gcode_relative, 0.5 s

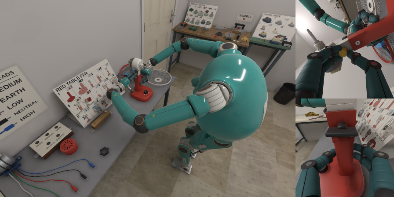R 575 41 111, 0 97 -26, 100 0 -1, 33, tips 0 -25 145, 12 24 146, -12 25 146. L 575 94 209, 2 -100 0, 52 1 -85, 8, tips 0 12 145, 12 -15 147, -12 -12 146. Base. Camera 88 746 796, 34 -61 -71, -86 -51 2

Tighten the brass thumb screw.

T1 G91 G1 X0.0 Y0.0 Z0.0 A0.0 B0.0 C0.0 S18.2
T2 G91 G1 X1.0 Y-1.1 Z1.3 A2.0 B-62.5 C-1.7 S0.0
